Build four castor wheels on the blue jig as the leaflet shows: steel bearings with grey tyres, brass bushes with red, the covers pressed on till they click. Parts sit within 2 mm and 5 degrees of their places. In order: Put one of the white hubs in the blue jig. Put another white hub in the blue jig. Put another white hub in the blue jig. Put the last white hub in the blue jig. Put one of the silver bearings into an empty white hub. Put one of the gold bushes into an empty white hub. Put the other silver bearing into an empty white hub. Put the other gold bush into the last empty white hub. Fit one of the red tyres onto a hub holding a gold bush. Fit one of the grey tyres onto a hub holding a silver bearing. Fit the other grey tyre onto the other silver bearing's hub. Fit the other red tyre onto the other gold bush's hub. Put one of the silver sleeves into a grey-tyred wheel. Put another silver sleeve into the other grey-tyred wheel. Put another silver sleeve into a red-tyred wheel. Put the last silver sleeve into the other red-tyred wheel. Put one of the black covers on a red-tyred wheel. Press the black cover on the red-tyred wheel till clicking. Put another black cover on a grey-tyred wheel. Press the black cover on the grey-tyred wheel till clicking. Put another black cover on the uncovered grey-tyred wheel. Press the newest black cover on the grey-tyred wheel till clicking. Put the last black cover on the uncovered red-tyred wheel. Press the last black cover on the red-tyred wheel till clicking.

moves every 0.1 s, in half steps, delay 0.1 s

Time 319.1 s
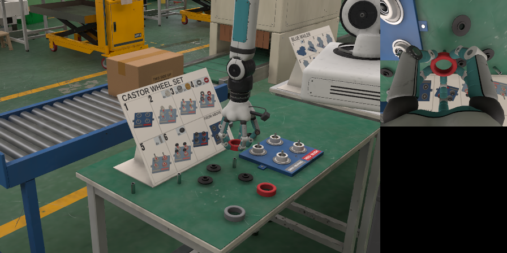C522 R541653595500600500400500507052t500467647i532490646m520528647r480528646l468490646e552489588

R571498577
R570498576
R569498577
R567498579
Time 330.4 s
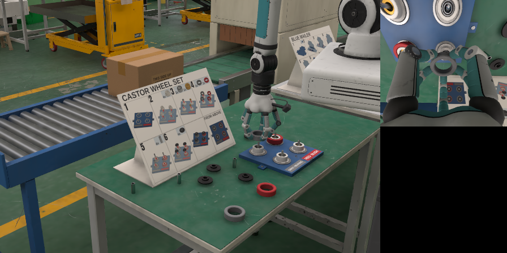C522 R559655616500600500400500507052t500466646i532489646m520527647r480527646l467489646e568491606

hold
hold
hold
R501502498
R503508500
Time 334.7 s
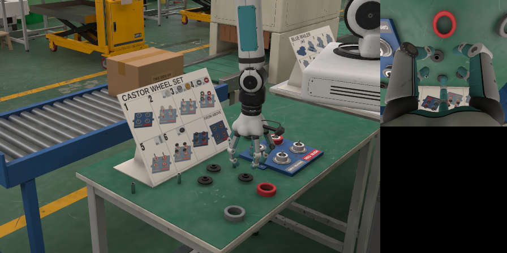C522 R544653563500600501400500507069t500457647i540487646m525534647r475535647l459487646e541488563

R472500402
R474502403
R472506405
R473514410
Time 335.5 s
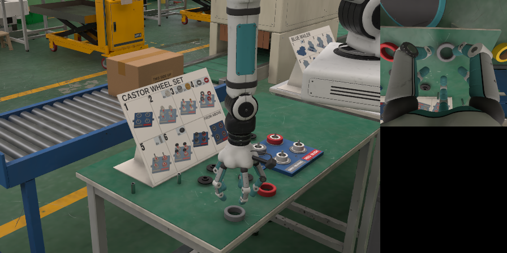C522 R532658523500600500400500507069t500457647i540487646m525534647r475535647l459487646e538494525

R500510497
hold
hold
hold
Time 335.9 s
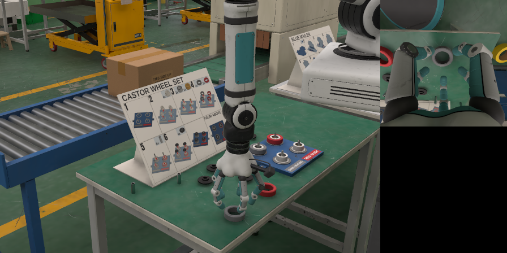C522 R531661521500600500400500507069t500457647i540487646m525534647r475535647l459487646e537497523

hold
R503498503
hold
R503498503
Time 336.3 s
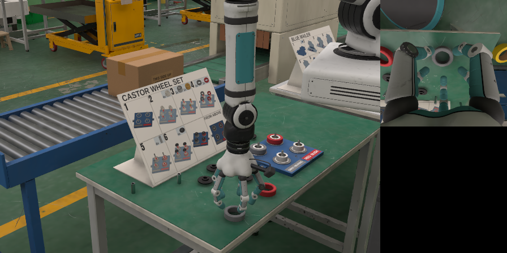C522 R531661521500600500400500507069t500457647i540487646m525534647r475535647l459487646e537497523

hold
hold
R502514501
R502528501
R500534503
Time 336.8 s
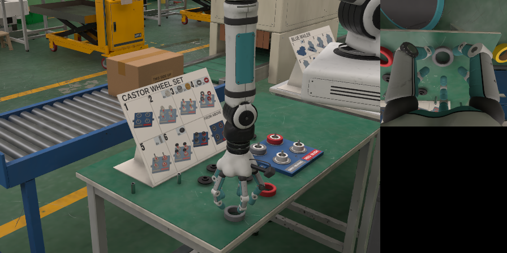C522 R531663521500600500400500507069t500457647i540487646m525534647r475535647l459487646e536498523

R502532501
R502526501
R504518501
R504508501
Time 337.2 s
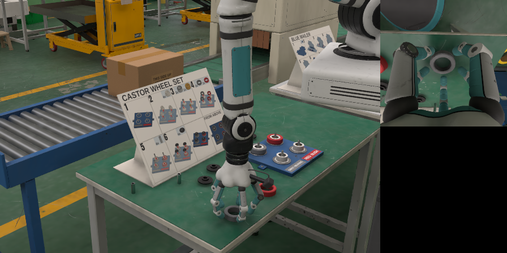C522 R531670522500600500400500507069t500457647i540487646m525534647r475535647l459487646e533505523

hold
R502498501
hold
Rt500502500i499500501m498498500r501498500l501501501
Rt500505500i496501501m496495500r503495500l504502501
Rt500505500l505502500
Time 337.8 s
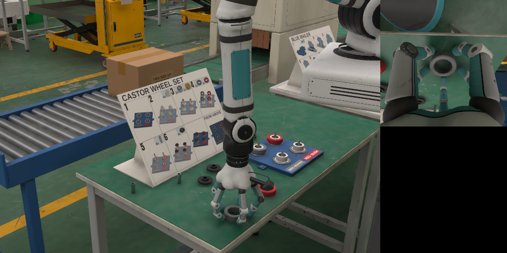C522 R531671522500600500400500507069t500458647i540487646m525534647r475534647l459487647e532507522

Rt500505500i495502500m496495500r503495500l506502500
Rt500505500i494502500m496495500r504495500l506502500
Rt500505500i494502500m496495500r504495500l506502500
Rt500501500i494502500m499499500r501499500l501500500
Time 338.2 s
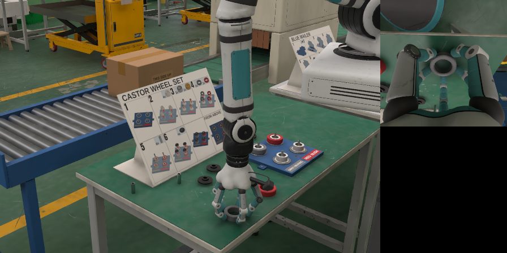C522 R531671522500600500400500507056t500464647i535488647m521529647r479529647l465489647e532507522

Rt500502499i498501499m498497499r502497499l503501499
Rt500506497i492503496m494492496r506492496l509503496
Rt500511496i487504494m491487494r510487494l515505494
R502494501t500513496i484505494m489485493r511485493l518506493
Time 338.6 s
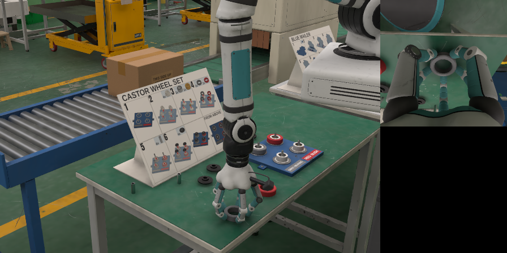C522 R531671522500600500400500507053t500465646i532489647m520527647r480528647l466489647e532507522

R502474501t500512496i485505494
R505450504l517505494
R515430520m489486493
R527424540
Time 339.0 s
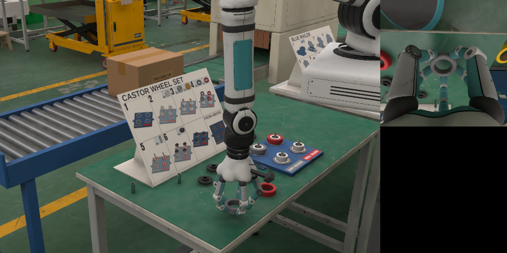C522 R532664522500600500400500507052t500465647i532489646m520527647r480527647l467490647e535501523

R539442563
R549468582
R554486591
R554494591
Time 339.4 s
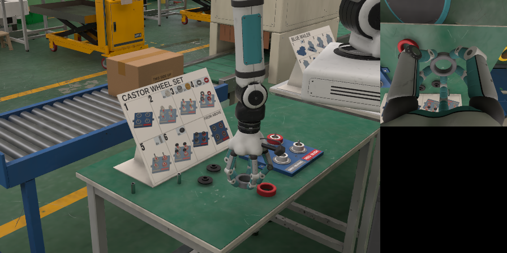C522 R541653538500600499400500507052t500465647i532489646m520527647r480527647l467490647e539489536

R554498591
R556500593
R557500591
R556500593
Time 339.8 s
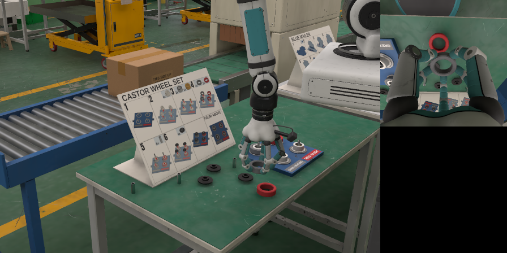C522 R553653558500600499400500507052t500465647i532489646m520527647r480527647l467490647e540489559

R556500593
R556500593
R557500591
R556500590
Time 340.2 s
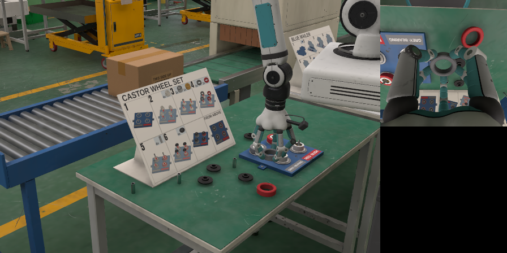C522 R565653578500600499400500507052t500465647i532489646m520527647r480527647l467490647e550490586

R551504586
R544508575
R532512555
R520514535
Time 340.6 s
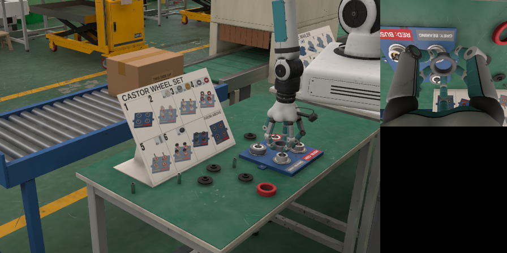C522 R576654596500600499400500507052t500465647i532489646m520527647r480527647l467490647e568490605

R509508518
Rr509485493l517504493
hold
hold
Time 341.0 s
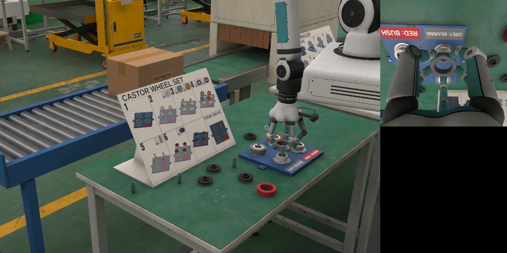C522 R577656599500600500400500507052t500465647i532490646m519527647r480527647l467489647e572492609

hold
hold
R501500498
hold
hold
R501498498
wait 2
R503504500
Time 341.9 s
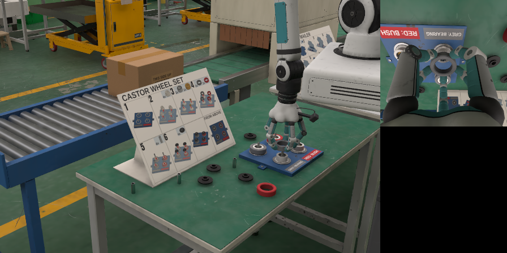C522 R577656599500600500400500507052t500465647i532490646m519527647r480527647l467489647e571492609

R504510498
R503516497
R501520498
R500524500
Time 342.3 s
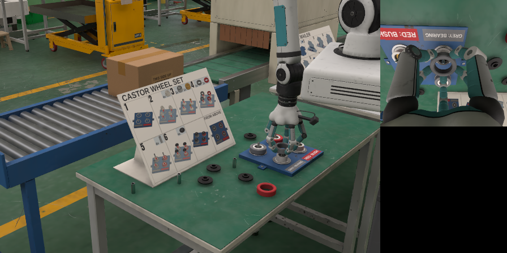C522 R578659599500600500400500507052t500465647i532490646m519527647r480527647l467489647e571495610

R502526501i485504494r510486493l516506493
R503526500
R501522498
R501514498
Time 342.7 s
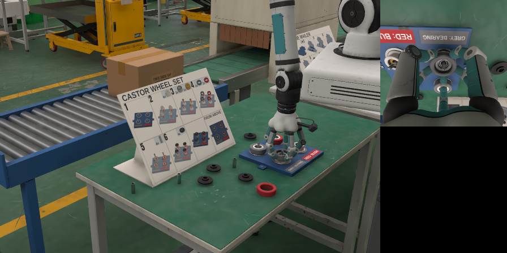C522 R578665599500600500400500507052t500465647i532489646m520527647r480527647l467490647e569501613

R501510498
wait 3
Rt500506498i492502497m494493497r505493497l508502497
Rt500499500i499500500m500499500r500499500l501500500
Ri501500500m500501500r500501500l499500500
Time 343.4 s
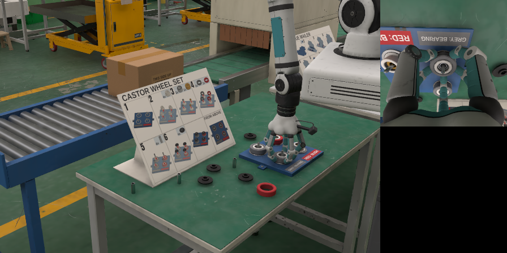C522 R577667599500600500400500507054t500464647i533489647m520527647r480528647l466489647e568504614

Rm500501500
Rt500499500i501500500m500501500r500501500
Rm501501500r499501500l499500500
Rt500495500i505498500m503504500r497504500l496498500
Rt500494500i508498500m505506500r495506500l493497500
Ri506498500r496504500l495498500
Rt500498500i503499500
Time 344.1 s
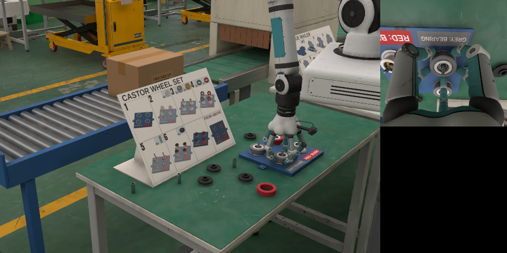C522 R577667599500600500400500507066t500458647i539487647m524533647r476533647l461487647e568504614

hold
hold
R503486500
R503464500
R493448489
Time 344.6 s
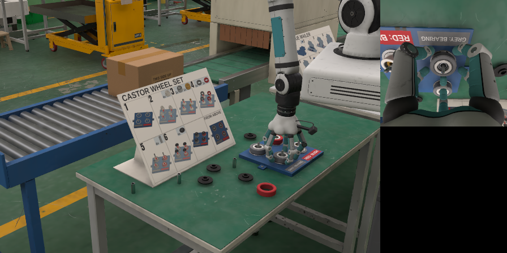C522 R578666599500600500400500507070t500457647i541487647m526535647r475534647l459487647e568503614

R480440471
R465448448
R455472426
R452490414
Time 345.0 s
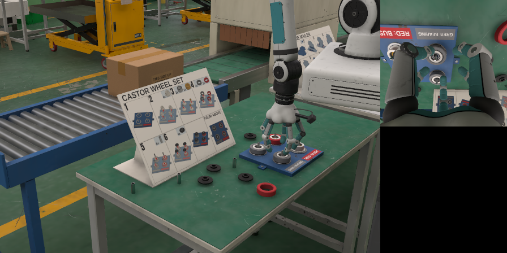C522 R573654593500600500400500507070t500457647i541487647m526535647r475534647l459487647e565490603

R456498409
R463502407
R470506405
R479514410
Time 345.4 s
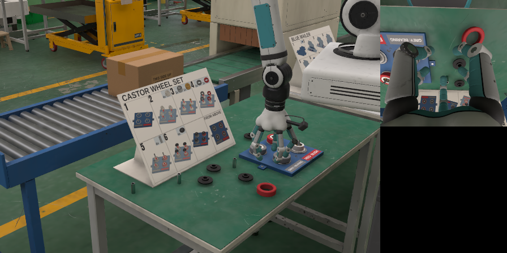C522 R562653573501600501400501507070t500457647i541487647m526535647r475534647l459487647e547490582

R485524420
R491530441
R497532466
R500526487
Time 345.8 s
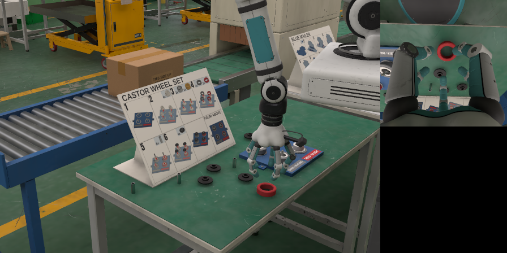C522 R558658556501600501400501507070t500457647i541487647m526535647r475534647l459487647e535496560

hold
hold
R503498500
hold
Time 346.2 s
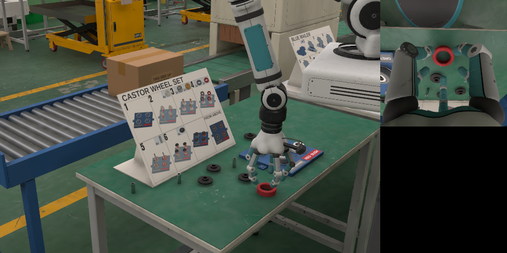C522 R558661554500600500400500507070t500457647i541487647m526535647r475534647l459487647e533500558

R503508500
R502522501
R502530501
R502532501
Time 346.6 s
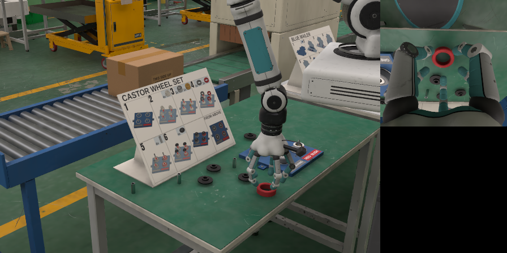C522 R558664554500600500400500507070t500457647i541487647m526535647r475534647l459487647e531503558

R503530500
R503524500
R502514501
hold
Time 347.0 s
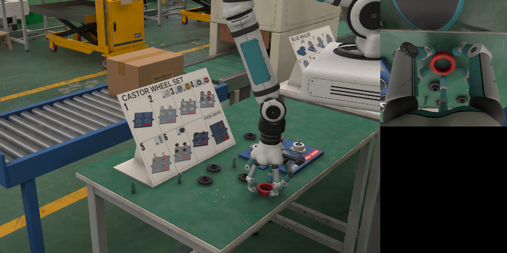C522 R558671554500600500400500507070t500457647i541487647m526535647r475534647l459487647e528511559

hold
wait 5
Rt500504500i496501500m497496500r503497500l504501500
Rt500506500i495502500m496495500r504495500l506502500
Ri495502500
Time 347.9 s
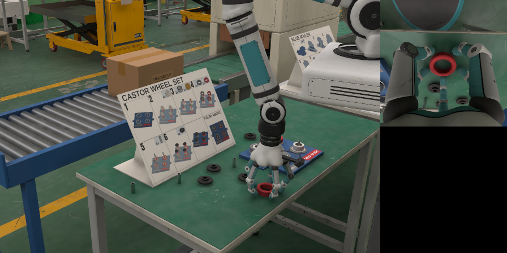C522 R558671554500600500400500507068t500458647i540487647m525534647r475534647l460487647e528511559

Rt500506500i495502500m496495500r504495500l506502500
Rt500506500i495502500m496495500r504495500l506502500
Rt500506500i495502500m496495500r504495500l506502500
Rt500502499i498501499m498497499r502497499l503501499
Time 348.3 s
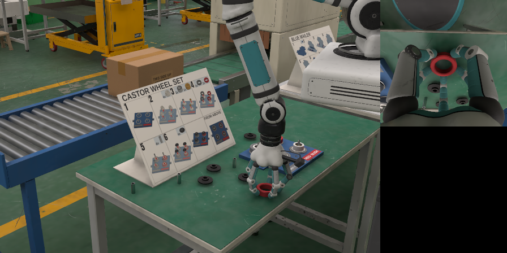C522 R558671554500600500400500507055t500465647i534489647m521529648r479529647l466489647e528511559

Rt500506497i492502497m494492496r505492496l508502496
Rt500510496i487504495m491487494r509488494l514504494
Rt500513495i484505493m489485492r510486492l516505493
R503486503m490486493r510487493
R503462503
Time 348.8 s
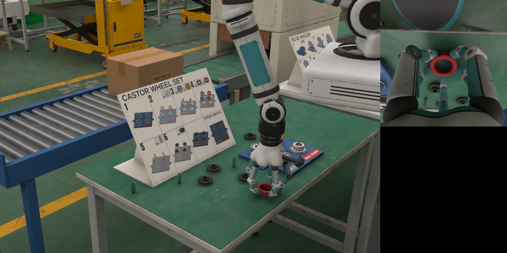C522 R558671554500600500400500507052t500465647i533489646m520527647r480527646l468489646e528511559

R504438514i485505494
R506424534
R512432561
R518456585
